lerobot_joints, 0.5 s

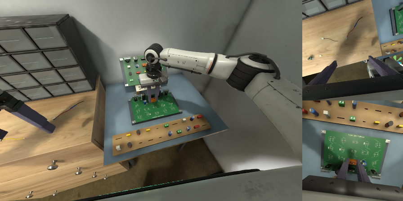R joints 85 18 -89 76 -94 89 -130, 528 -75 898, 0 0 -100, -12 99 0, 28. L joints 89 80 -66 125 -77 109 -133, 330 350 1036, 0 0 -100, 0 -100 0, 128. Torso joints 363. Base. Head -8 49. Camera 147 -11 1329, 65 -9 -75, -14 -99 0
{"right_j1.pos": 85.4, "right_j2.pos": 18.1, "right_j3.pos": -88.6, "right_j4.pos": 75.6, "right_j5.pos": -94.3, "right_j6.pos": 88.7, "right_j7.pos": -129.5, "right_grip.pos": 22, "left_j1.pos": 88.5, "left_j2.pos": 79.8, "left_j3.pos": -65.6, "left_j4.pos": 124.7, "left_j5.pos": -76.8, "left_j6.pos": 108.9, "left_j7.pos": -133.2, "left_grip.pos": 100, "t1.pos": 362.9, "forward.pos": 0.0, "left.pos": 0.0, "turn_left.pos": 0.0, "pan.pos": -8.0, "tilt.pos": 48.9}

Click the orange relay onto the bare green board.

{"right_j1.pos": 84.7, "right_j2.pos": 18.0, "right_j3.pos": -89.0, "right_j4.pos": 75.4, "right_j5.pos": -94.8, "right_j6.pos": 87.9, "right_j7.pos": -129.7, "right_grip.pos": 0, "left_j1.pos": 88.5, "left_j2.pos": 79.8, "left_j3.pos": -65.6, "left_j4.pos": 124.7, "left_j5.pos": -76.8, "left_j6.pos": 108.9, "left_j7.pos": -133.2, "left_grip.pos": 100, "t1.pos": 362.9, "forward.pos": 0.0, "left.pos": 0.0, "turn_left.pos": 0.0, "pan.pos": -8.0, "tilt.pos": 48.9}
